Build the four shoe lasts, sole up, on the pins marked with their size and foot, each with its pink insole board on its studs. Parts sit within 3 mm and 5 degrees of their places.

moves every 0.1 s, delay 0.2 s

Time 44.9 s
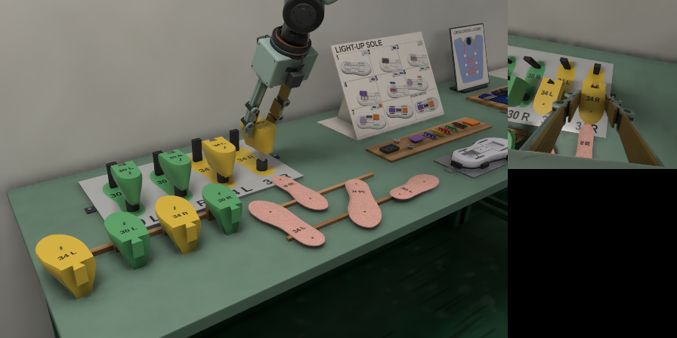C526 R505608530475590535582501557060e602453456

R500504499
R500505499
R500505500
R500504500
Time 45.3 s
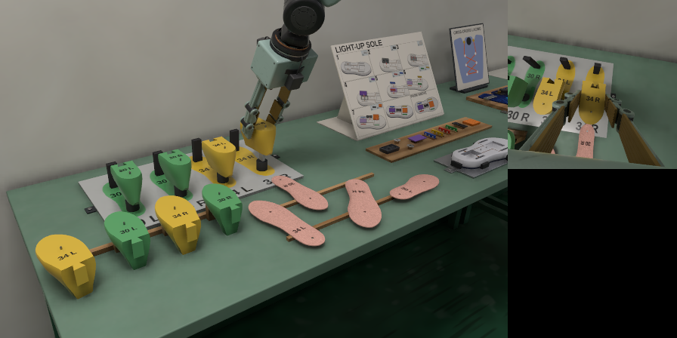C526 R505609530475590536583501556060e602454456

R500504500
R500504500
R500504500
R500504500
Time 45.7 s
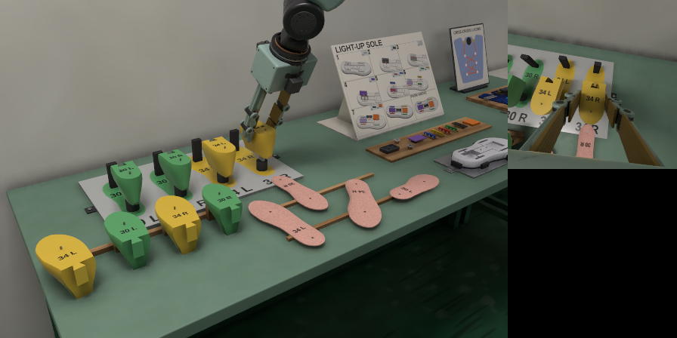C526 R505611530475590536583500556060e601455456

R500504499
R500504500
R500504500
R500504500
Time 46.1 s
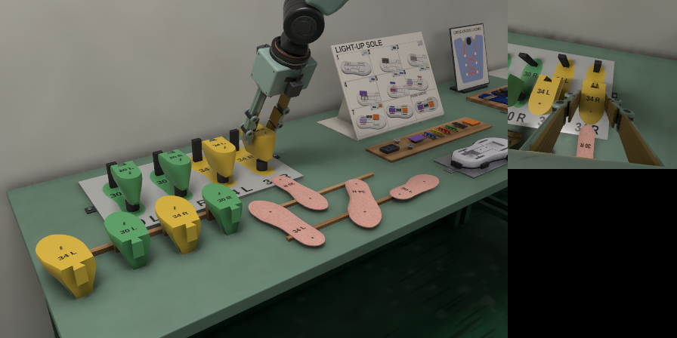C526 R505613530475590536583500556060e600455457

R500504500
R500504500
hold
R500499500
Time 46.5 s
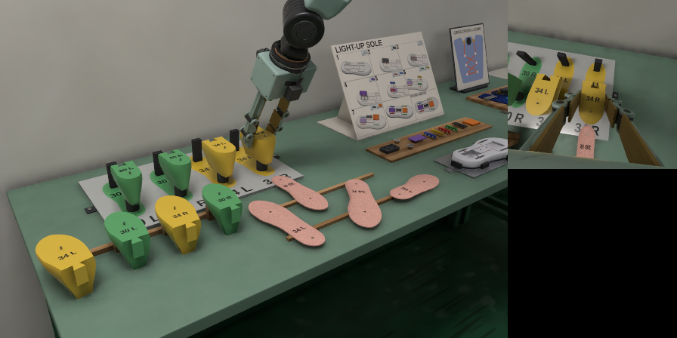C526 R505615530475590536583500556060e599457457

hold
hold
hold
hold
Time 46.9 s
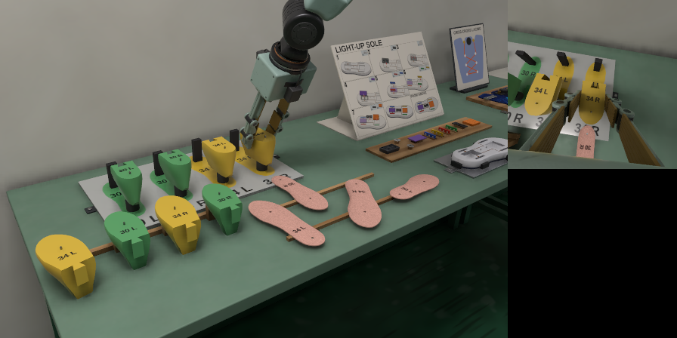C526 R505616530475590536583500556060e598457457

hold
R500500500500500500516
hold
hold
hold
